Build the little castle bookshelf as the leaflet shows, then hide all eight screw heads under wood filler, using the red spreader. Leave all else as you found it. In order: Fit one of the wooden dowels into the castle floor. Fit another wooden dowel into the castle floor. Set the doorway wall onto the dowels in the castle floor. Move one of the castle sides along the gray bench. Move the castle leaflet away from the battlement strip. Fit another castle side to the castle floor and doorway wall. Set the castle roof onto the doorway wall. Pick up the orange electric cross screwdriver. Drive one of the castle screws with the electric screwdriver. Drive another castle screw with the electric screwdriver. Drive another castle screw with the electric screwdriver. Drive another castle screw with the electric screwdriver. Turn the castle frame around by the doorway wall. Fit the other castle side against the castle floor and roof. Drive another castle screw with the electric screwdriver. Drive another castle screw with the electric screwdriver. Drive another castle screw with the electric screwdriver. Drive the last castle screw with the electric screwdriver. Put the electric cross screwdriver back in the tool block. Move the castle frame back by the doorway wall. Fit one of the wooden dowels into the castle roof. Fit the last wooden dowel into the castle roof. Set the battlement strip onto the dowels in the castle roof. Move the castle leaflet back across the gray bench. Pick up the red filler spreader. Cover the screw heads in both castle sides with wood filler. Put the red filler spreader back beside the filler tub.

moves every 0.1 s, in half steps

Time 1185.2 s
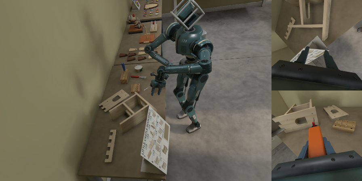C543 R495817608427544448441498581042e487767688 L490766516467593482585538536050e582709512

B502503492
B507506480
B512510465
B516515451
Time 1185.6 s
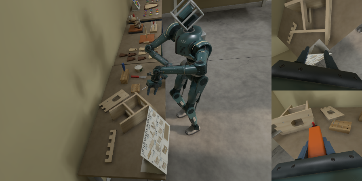C543 R491817611423544453447498585042e489767691 L479766519465593485588538530050e573709510

B519518440
B521520432
B523521428
B524522425
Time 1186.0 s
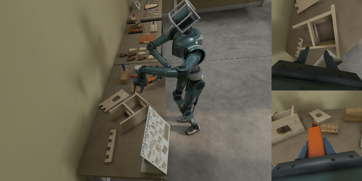C543 R480817620415544470466498594042e495767698 L451766533463593492592538511050e542709504

B523521428
B521520433
B518517442
B515514452
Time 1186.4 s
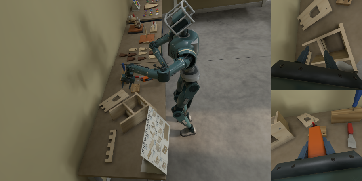C543 R473817630411544487484498599042e502767704 L427766550462593499592537493050e510709505

B511510465
B506506479
hold
hold
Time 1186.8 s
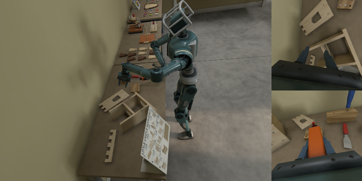C543 R471817633411544491490498599042e505767706 L421766556462593501592537488050e498709507

hold
hold
hold
L501506494502496498500
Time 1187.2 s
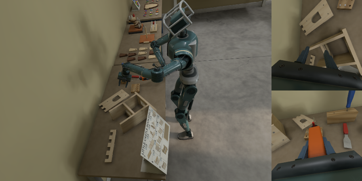C543 R471817633411544491489498599042e505767706 L421766556462593501592538489050e499709507

L504516487501490496500
L506530475503484491500
L508542464504478489500
L509550458506472487500
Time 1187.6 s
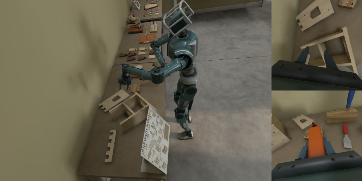C543 R471817633411544491489498599042e505767706 L423774550469595499595531502050e499711506

L511552456506468485500
L510554454505468483500
L511554456506468485500
L511554456506470485500e500514498
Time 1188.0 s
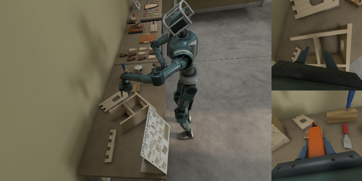C543 R471817633411544491489498599042e505767706 L425785540481598498594519526050e499716505

L511554456506470485500
L511552458506468485500
L511552458506468485500
L509550458506470485500
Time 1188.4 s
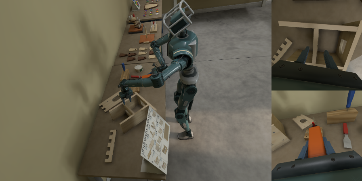C543 R471817633411544491489498599042e505767706 L427797530492600499587507548050e498720505

L508546464504474487500
L508532474503482491500
L505520483503488493500
hold
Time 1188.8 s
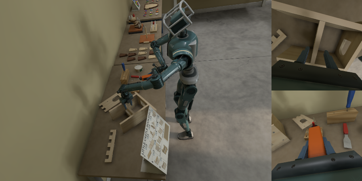C543 R471817633411544491489498599042e505767706 L428803525499600501581500559050e497724506

L500502498
hold
hold
L500520500
L500544498
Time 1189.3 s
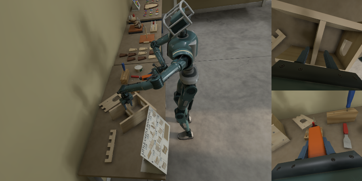C543 R471817633411544491489498599042e505767706 L428806525499600501581500559050e497724506

L500566498e482522515
L498572498500498500500
L498566500
L500554500
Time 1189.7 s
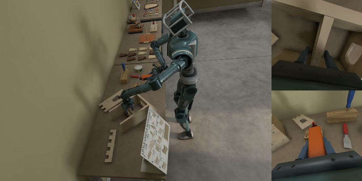C543 R471817633411544491489498599042e505767706 L428820525500600501580500560050e494730509

L500536500
L500522500
hold
L500502500
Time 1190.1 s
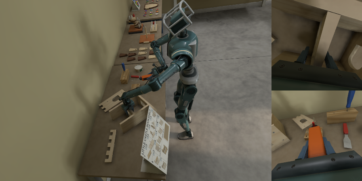C543 R471817633411544491489498599042e505767706 L428824525499600501580500560050e493733511

L502500500500500500460
L502500500500500500460
L500500500500500500460
L500500500500500500464
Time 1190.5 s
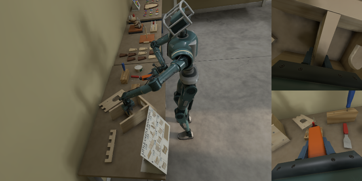C543 R471817633411544491489498599042e505767706 L428824525499600501580500560022e493733511

hold
hold
hold
hold
L500482500
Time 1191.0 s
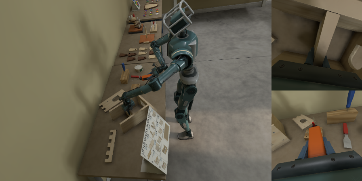C543 R471817633411544491489498599042e505767706 L428824525499600501580500559018e493733511

L500464500
L498444500500492500500
L501438504502482498500
L501442504504472497500e503472493
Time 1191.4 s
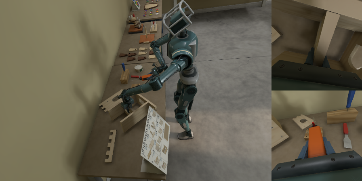C543 R471817633411544491489498599042e505767706 L428816525498600499575502567018e495730508

L501458506504466497500e501476496
L503470504504462497500
L505478505504462497500
L503478504504462499500
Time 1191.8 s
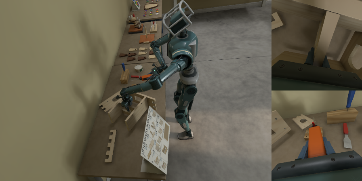C543 R471817633411544491489498599042e505767706 L428812525499600499553502585018e495727508

L501478506506464497500
L503480506506464497500
L503482508506464497500
L505482507506462499500
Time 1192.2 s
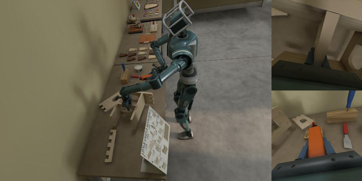C543 R471817633411544491489498599042e505767706 L428810526500600500527500596018e495726508

L505482507506462499500e504488497
L503484508504464499500
L503484508504464499500
L505484507506462499500
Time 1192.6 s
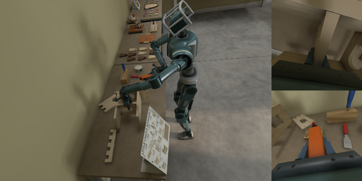C543 R471817633411544491489498599042e505767706 L429809527500600500499500600018e495724508

L505484507506462501500
L503484508504464501500
L504486510504464501500
L504486510506462501500
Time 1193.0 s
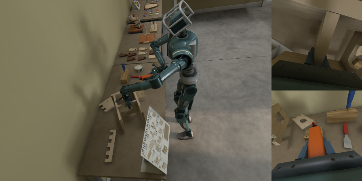C543 R471817633411544491489498599042e505767706 L429809528500600501470499595018e495724507

L504486510504462501500e500486500
L503486508504462501500e500486500
Re502502500 L503486508504464501500e500496500
L503488508505464503500
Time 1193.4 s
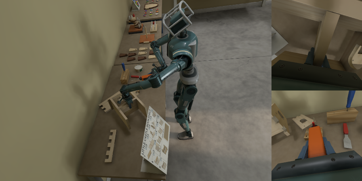C543 R471817633411544491489498599042e505767707 L430808529501600501444499583018e495723508

L503488508503464504500
L506490509505462503500
Re500498500 L502490510505462503500e503510495
L501490508503462504500e505506493
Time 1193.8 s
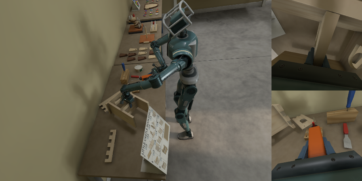C543 R471817633411544491489498599042e505767707 L430808531500600501423499563018e495723508

L503490506503464504500e505500493
L503490508503464506500e503500493
Re502500500 L503490508503464506500e502502498
L503492506503462504500
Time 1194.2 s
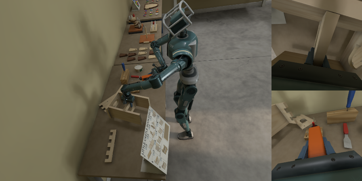C543 R471817633411544491489498599042e505767707 L431809532500600501408499539018e495724507

L501492506503462506500
L501494506501462506500
L503494508501464504500
L501494508501464504500
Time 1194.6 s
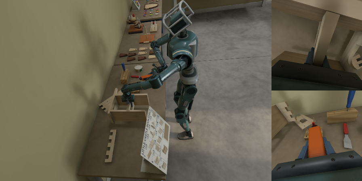C543 R471817633411544491489498599042e505767707 L431810533500600501401500511018e495724507

L501494506501464506500
L501494504501462506500
L503496504501462504500e494492503
L501496504499464504500
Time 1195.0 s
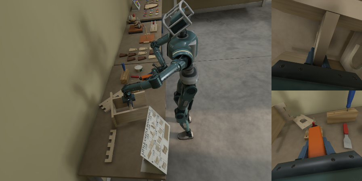C543 R471817633411544491490498599042e505767707 L432812534500600502402500482018e495724508

L501496504499464504500
L500498502499464504500
L500500502499464504500
L500502502497464505500
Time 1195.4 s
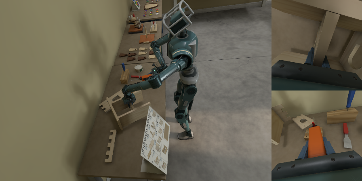C543 R471817633411544491489498599042e505767707 L432814534499600502411500455018e494724509

L500500502497466505500
L500498500497476505500
L498494500499486504500
L500492500497494505500
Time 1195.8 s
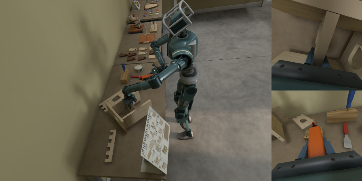C543 R471817633411544491489498599042e505767707 L432816535499600502419500441018e494725509

hold
hold
L500488500498500502500
hold
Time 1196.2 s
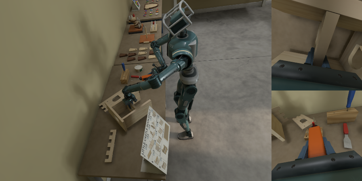C543 R471817633411544491489498599042e505767707 L432816534500600501420500440018e494725509

L500488500
hold
hold
L500486500
hold
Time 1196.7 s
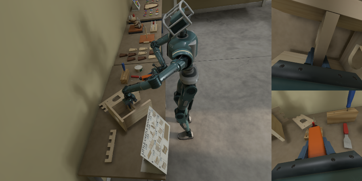C543 R471817633411544491489498599042e505767707 L432815534500600501420500440018e494725509

hold
hold
L500512500497500505500
L500532500
L502532500
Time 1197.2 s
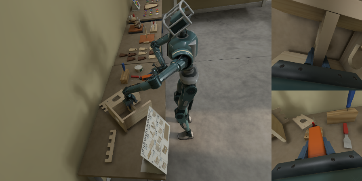C543 R471817633411544491489498599042e505767707 L432820535499600501420500441018e493727510

L498514500
Re500500502 L498502500e493502507
L500506500498500502532e497496505
hold
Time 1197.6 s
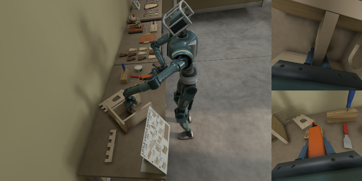C543 R471817633411544491489498599042e505767707 L431824535499600501420500440023e492729512

L506502497498500500500
hold
hold
hold
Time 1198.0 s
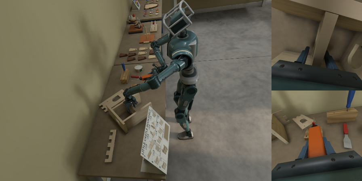C543 R471817633411544491489498599042e505767707 L432824534499600501420499440050e492729511

hold
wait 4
L502502500
hold
hold
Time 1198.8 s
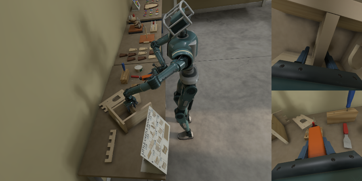C543 R471817633411544491489498599042e505767707 L432824534499600501420499440050e492729511

hold
R495486505 L500488500
R486472513 L500472500
R472448525e491456530 L500448500
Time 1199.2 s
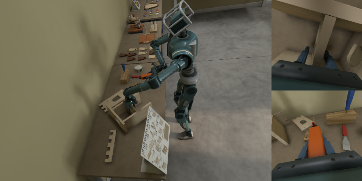C543 R469813635411544491489498599042e505765708 L432820534499600501420499440050e492728511

R461428535e491438544 L498430500
R455416544e497428553 L497424505498504500500
R455412548 L493428509498508500510
R458412552 L487442518496516499500
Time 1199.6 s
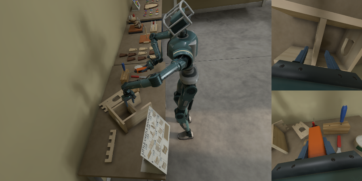C543 R460795644411544491489499599042e504751719 L431805536498600500417498444060e495721508

R459414556 L480458526492524499500
R460416562 L473470533490530502500
R462414563 L470478536488534502500
R466416565 L468480538488536502500
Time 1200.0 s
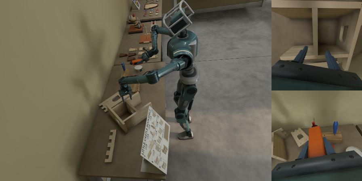C543 R452777657411544491489499599042e512736732 L425799543497600492407494465060e490718514

R469418566 L468482538488536502500
R473426566 L470482538488536502500e473488543
R478436559 L470480538488536502500e473486545
R486462537 L468480538488536502500
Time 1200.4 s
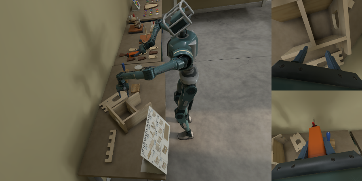C543 R446762670410544491490499599042e524726742 L418795551492599485401491492060e484716523

R494484513 L466480538488536502500
L468482538490534502500
L468480538490534502500
L468480538488536502500
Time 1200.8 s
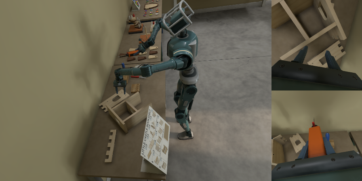C543 R446762671410543491490499599042e526725743 L411790559487597480402490518060e480715532

L468480540488536502500
L468480540488536502500
L468480538488536502500
L466480538488536502500
